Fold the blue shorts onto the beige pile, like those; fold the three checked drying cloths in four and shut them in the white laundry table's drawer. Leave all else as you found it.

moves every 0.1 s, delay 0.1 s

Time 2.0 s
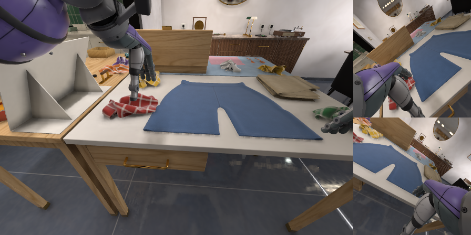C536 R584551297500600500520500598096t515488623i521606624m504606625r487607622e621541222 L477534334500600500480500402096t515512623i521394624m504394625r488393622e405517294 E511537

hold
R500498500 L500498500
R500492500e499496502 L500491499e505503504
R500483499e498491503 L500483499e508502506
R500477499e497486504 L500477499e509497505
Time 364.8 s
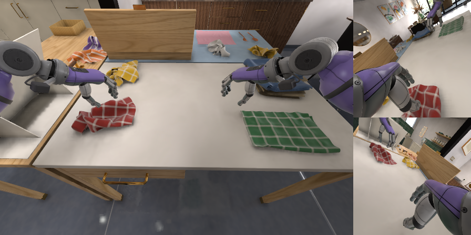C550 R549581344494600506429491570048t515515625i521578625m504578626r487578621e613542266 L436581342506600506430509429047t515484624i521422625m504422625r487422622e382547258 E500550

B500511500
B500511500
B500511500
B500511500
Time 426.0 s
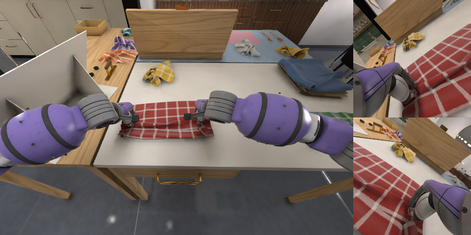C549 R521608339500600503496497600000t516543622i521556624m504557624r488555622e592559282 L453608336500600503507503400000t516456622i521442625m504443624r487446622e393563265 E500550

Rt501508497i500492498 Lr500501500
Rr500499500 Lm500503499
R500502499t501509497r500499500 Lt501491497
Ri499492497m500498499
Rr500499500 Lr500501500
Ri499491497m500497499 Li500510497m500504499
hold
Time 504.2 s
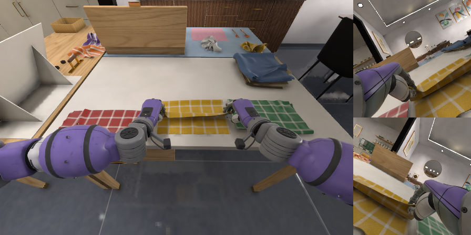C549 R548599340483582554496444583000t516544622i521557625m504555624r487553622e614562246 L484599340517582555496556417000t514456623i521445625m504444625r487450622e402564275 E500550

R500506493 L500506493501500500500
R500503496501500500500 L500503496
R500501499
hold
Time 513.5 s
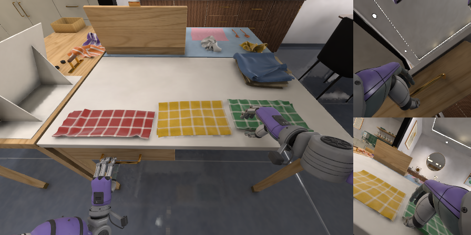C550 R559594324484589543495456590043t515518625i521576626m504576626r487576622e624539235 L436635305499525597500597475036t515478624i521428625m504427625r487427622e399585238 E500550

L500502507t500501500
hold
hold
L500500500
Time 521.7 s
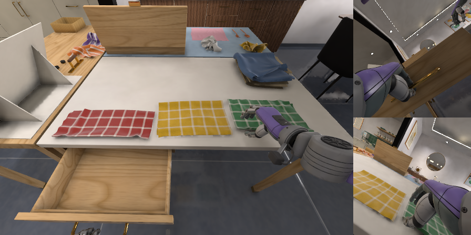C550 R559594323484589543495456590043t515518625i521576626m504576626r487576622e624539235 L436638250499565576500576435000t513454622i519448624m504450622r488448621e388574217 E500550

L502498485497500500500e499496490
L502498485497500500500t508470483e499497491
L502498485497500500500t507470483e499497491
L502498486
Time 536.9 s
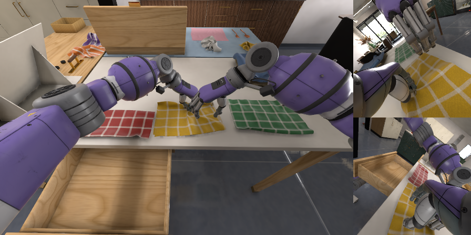C549 R525589331498600500400498500049t515515625i521578626m504578626r487580622e597553280 L511608357503600500400503500000t517455622i521442625m504445624r488447622e445551300 E500550

Lm500503499
Lt500490496i499511496
hold
R499501500 Lt501489496r500501500
R497502501
R493503501 Li499511496m500503498
R490504501 Lm500504498
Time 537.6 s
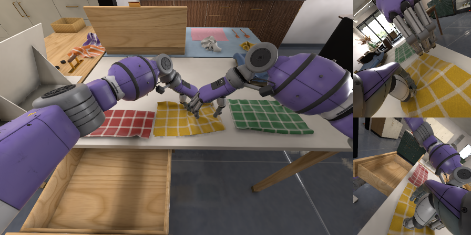C549 R524589331498600500400498500049t515515625i521578626m504578626r487580622e597553281 L511608357503600500400503500000t516455622i521443625m504445624r487448622e445551300 E500550

R488506501 Lt501489495i499512496
R486509502
R485510502t500501500r500499500
R486511502 Lr500501500
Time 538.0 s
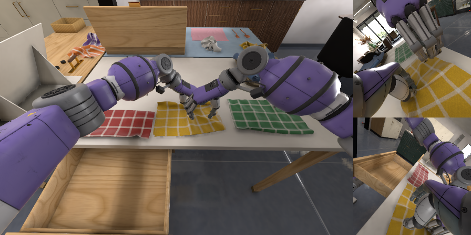C549 R520592332498600500400498500049t515515625i521578626m504578626r487580622e594555282 L511608357503600500400503500000t516455622i521443626m504446624r487449622e445551300 E500550

R487512502
R487514502
R488514502
R489515502
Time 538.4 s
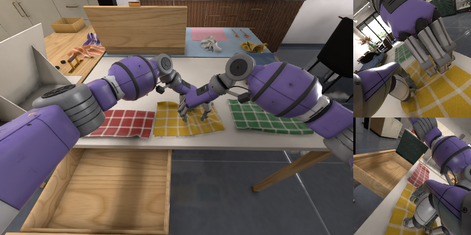C549 R514597333498600500400498500048t515516625i521578626m504578626r487579622e590558284 L511608357503600500400503500000t516454622i521443626m504446624r487450622e445551300 E500550

R491515501
R493516501
R495516501
R497515501
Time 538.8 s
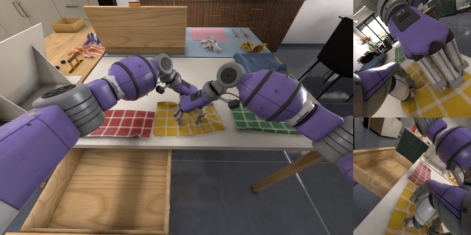C549 R510603333499600500400499500048t515516625i521578626m504578626r487579622e587561285 L512608357503600500400503500000t516454622i521443626m504446624r487450622e445551300 E500550

R499513501e500502499
R500510500
R501505500
hold
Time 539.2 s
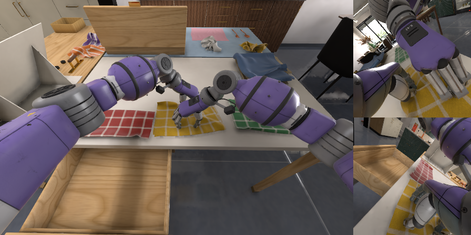C549 R509608333498600500400498500048t515516625i521578626m504578626r487579622e586562285 L511608357503600500400503500000t516454622i521443626m504446624r487450622e445551300 E500550

hold
Rt500499500 L500501501
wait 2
R501503500t499500500i500499500m500499500r500498500 L501500500
R502503500t500506499i500496499m500498499r500493500 L501499500
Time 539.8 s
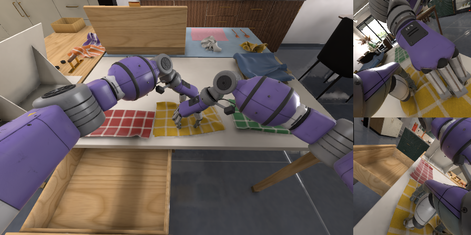C549 R509608333499600500400499500048t515516624i521578626m504579626r487579622e586562285 L511608357503600500400503500000t516452621i521445625m504447623r487450622e445551300 E500550

R503503500t500512498i500492499m500496499 L501499501
R503503500t501519497i500489498m500494499 L501498501
R502502500t501517497i499490499m500494499r500497500 L502497500
R502502500t501513497i499492498m500494499r500497500
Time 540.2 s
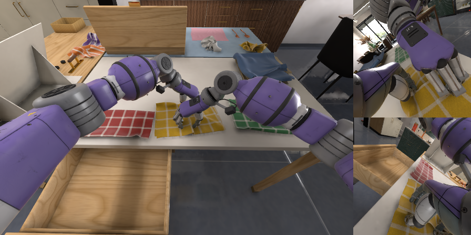C549 R510608333499600500400499500033t515525623i521572625m504575625r487572622e586562284 L512608357503600500400503500000t515452621i521445625m504447623r487450622e445551300 E500550

R503501500t501508498i500493499m500494499r500495500 L501499500t502492497
R503501500t500505499m500495500r500495500 L501499500
R503501499i500496500m500496500r500495500 L502499500
Rt500503500i500496500m500496500r500496500
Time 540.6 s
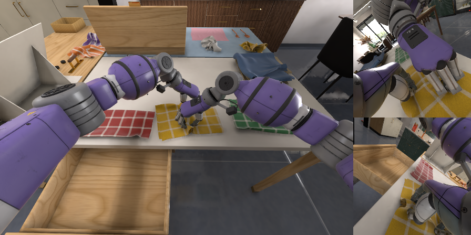C550 R511609333498600500400498500011t516539620i521562623m504567624r487567622e587562284 L512607357503600500400503500000t515452621i521445625m504448623r487450622e445551301 E500550

R502501500t500502500r500496500 L501500501
R502501500t500503500i500496499m500497500r500497500 L501500501t502492496
R503501500500500500500m500497500r500497500 L502500500
R503501500t500503499i500496499r500497500
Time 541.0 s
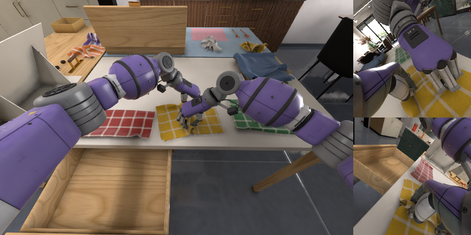C549 R512609333498600500400498500007t516540621i521560624m504564624r487563622e587562284 L513607357503600500400503500000t515451621i521445625m504448623r487450622e446551301 E500550

Rt500504499m500497500
R502501500t500505499i500496500r500497500 L501500500t502492497
R503501500t501506498i500495499m500497500
R503501500t501507498i500494499r500498500
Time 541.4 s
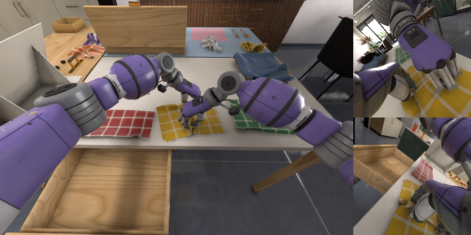C549 R513609333498600500400498500004t516541621i521559624m504561624r487560622e588562283 L513607357503600500400503500000t515451621i521445625m504448623r487450622e446551301 E500550

R503501500500500500500i499493498m500497499r500498499 L501500501
Rt501508497m500497499 Li499510496
R503501501i499493498r500498500 L502500500
hold
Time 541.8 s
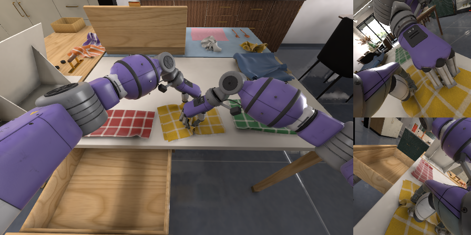C549 R513608333498600500400498500002t516542621i520558624m504560624r487558621e588562283 L513607357503600500400503500000t515451621i521445625m504448623r487450622e447551301 E500550

R503501500m500497500
R503502500i500493498r500499500 L501501500
R503502500t501509497r500499500
R502502500500500500500i500492498m501497499r500498500 L502500500
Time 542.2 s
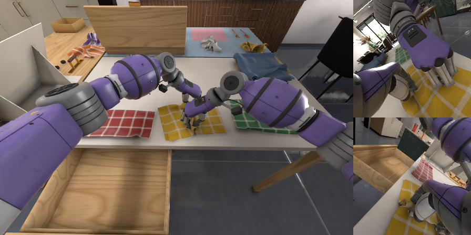C549 R514608333498600500400498500002t515542621i520558624m504559624r487557622e589562282 L514607357503600500400503500000t514451621i521445625m504448623r487450622e447551301 E500550

hold
R501501500t501510497m500496499
Ri500491497m500496499
hold
Rt501511496r500498500
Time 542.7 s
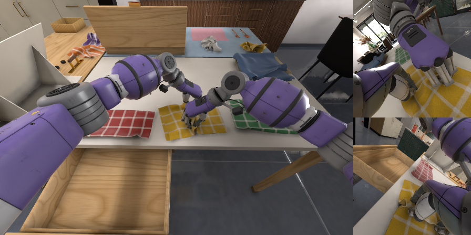C549 R515608333498600500400498500001t516542622i521558625m504558625r487555622e589562282 L514607357503600500400503500000t514451621i521445625m504448623r487450622e447551301 E500550

Ri499490497m500495498
R500501500
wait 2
Rt502512495
hold
L500499500
L500499500500500501500t502497498i499507497m500500501r500499500
L500498501t501506502i500501499m500496502r500495500
R500501500 L500498500t501513503i500496500m500493502r501492500
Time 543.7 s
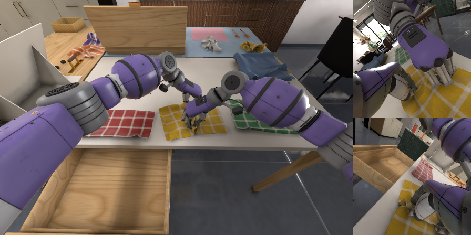C549 R515608333498600500400498500001t515542622i520558625m504558625r487554622e589562282 L514607357502600500400502500000t514452621i521445625m504448624r487449622e447550301 E500550

R500500500 L500497500t500512503i500497500m500494501
R500499500 L500497500500500501500t500512502i500494500m500493500r500492500
L500497501t500505501i500497500m500497500r500496500
R500498500r500499499 Lt500507500i500494500m500494500r500494500
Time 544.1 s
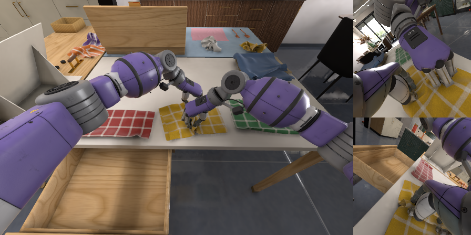C549 R515608333498600500400498500001t515542622i520558625m504557625r487554622e589562282 L514605357501600500400501500012t515466624i521440625m504439625r488439622e447549301 E500550

R500498500 L500499500t500503500i500497500m500498500r500497500
R500497500 Lt500506500i500495500m500494500r500494500
R500497500 Lt500503500i500498500m500498500r500497500
R500496500 Lt500506500i500495500m500494500r500495500
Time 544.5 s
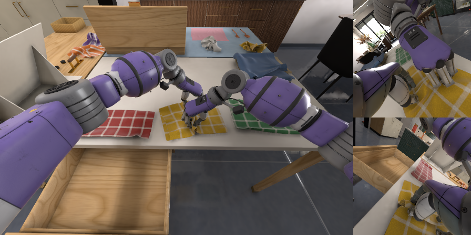C550 R515607333498600500400498500001t515542622i520558625m504557625r487553621e589561282 L514605357501600500400501500020t515471624i521435625m504435625r488435622e447549301 E500550

R500496501 Lt500503500i500497500m500498500r500498500
R500495501 Lt500506500i500494500m500494500r500495500
R500494500i500489496 Lt500503500i500497500m500497500r500497500
R500493500 Lt500506500i500495500m500494500r500494500
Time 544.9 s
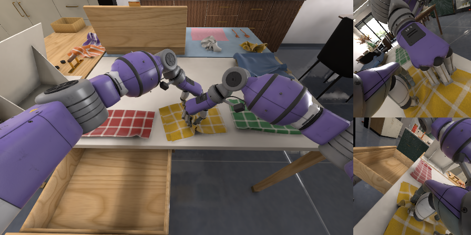C550 R515605333498600500400498500001t515542622i520558625m504557624r487553621e590561283 L514605357501600500400501500030t515476624i521430625m504430625r488430622e447549301 E500550

R500493501 Lt500503500i500498500m500498500r500497500
R500493501 Lt500505500i500495500m500495500r500495500
R500494501 Li500497500m500498500r500498500
R500495501 Lt500504500i500496500m500497500r500497500
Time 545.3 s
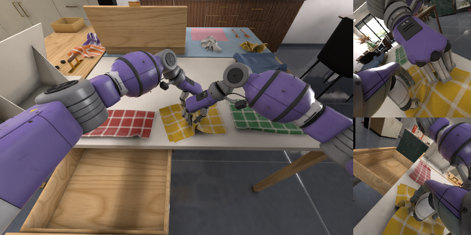C550 R515602334498600500400498500001t516542622i521557625m504557624r487553621e590560283 L514605357501600500400501500039t515480624i521426625m504426625r488425622e447549301 E500550

R500496500
hold
hold
hold
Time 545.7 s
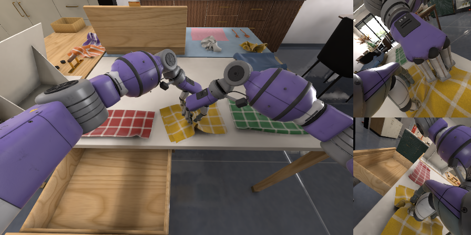C550 R515601334498600500400498500001t516542622i521557625m504557624r487553621e590559283 L514605357501600500400501500045t515483624i521423625m504424625r488423622e447549301 E500550

L500501499
hold
L499503498500500499500
L499503498500500498500t500502500i500499500m500498500r500498500
L499505498500500498500
